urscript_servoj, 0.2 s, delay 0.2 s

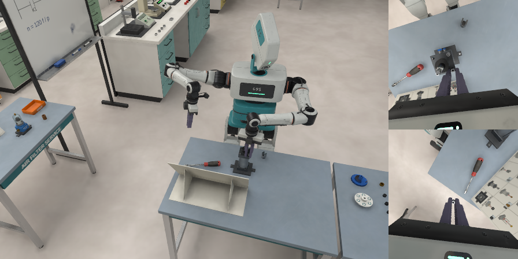R joints 141 71 -124 118 -77 100 -72, 375 -373 261, 6 -12 -99, 92 40 0, 9. L joints 92 9 -86 82 -89 94 -119, 465 -9 163, 0 0 -100, 20 98 0, 14. Torso joints 365. Base. Camera 1636 -54 1348, -74 -17 -65, -20 98 -3
servoj([2.4661, 1.2450, -2.1556, 2.0547, -1.3447, 1.7378, -1.2494]) # right
rq_move(237) # right
servoj([1.6003, 0.1612, -1.5092, 1.4329, -1.5484, 1.6415, -2.0687]) # left
rq_move(227) # left
set_torso([0.365])
set_base([0.000, 0.000, 0.0000])

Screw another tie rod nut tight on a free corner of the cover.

rq_move(254) # right
servoj([1.6036, 0.1676, -1.5137, 1.4454, -1.5520, 1.6394, -1.7316]) # left
set_base([0.000, 0.000, 0.0002])
